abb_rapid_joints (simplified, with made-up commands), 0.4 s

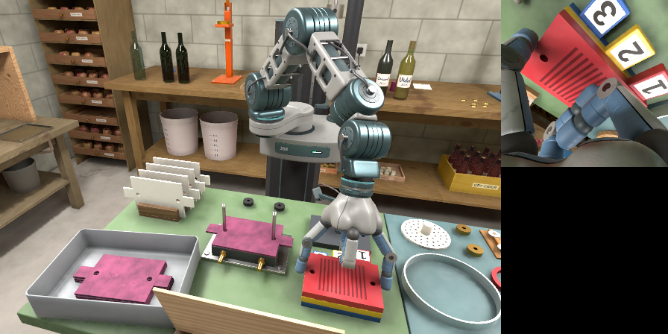R joints 26 -62 40 92 14 31 -62, 659 164 45, 34 -1 -94, 3 100 0, 140, tips 0 -82 160, -23 0 97, 0 77 159, 14 0 130. Torso joints 544. Base. Camera 1117 77 510, -86 -19 -48, -22 98 1
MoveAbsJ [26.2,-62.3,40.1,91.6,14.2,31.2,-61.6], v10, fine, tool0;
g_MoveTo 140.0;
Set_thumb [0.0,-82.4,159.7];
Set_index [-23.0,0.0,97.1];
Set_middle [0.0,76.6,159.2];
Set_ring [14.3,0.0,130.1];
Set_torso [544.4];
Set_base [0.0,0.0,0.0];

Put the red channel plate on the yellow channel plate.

MoveAbsJ [26.2,-62.2,40.2,91.6,14.1,31.2,-61.6], v10, fine, tool0;
g_MoveTo 147.8;
Set_thumb [0.0,-97.5,156.4];
Set_index [-23.7,0.0,98.4];
Set_middle [0.0,74.7,162.7];
Set_ring [16.7,0.0,127.7];
